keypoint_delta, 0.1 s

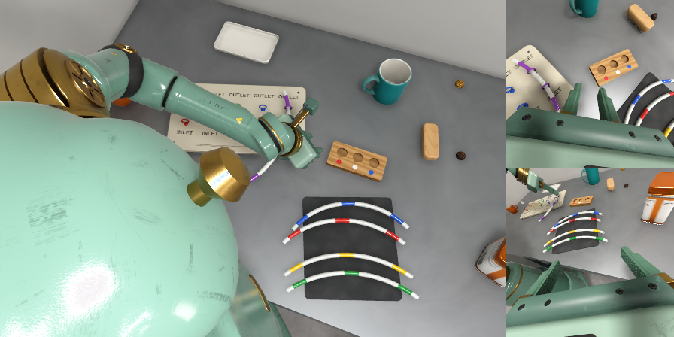R 279 835 -36, -11 55 83, 99 9 7, 110. L 100 877 423, 48 82 31, 51 3 -86, 30. Base. Camera 1823, -4 92 38, 100 4 0

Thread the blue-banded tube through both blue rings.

R500500500 L507500499501500475516501482
